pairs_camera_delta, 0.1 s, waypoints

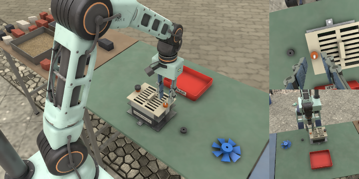R 123 26 932, 5 73 68, -78 -39 49, 35. Base. Camera 812, -6 -73 -68

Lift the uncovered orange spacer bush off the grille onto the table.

position x=+1 y=+0 z=+1 rotation rx=+0.0 ry=+0.0 rz=+0.4 | base forward=+0 left=+1 turn_left=+0.0
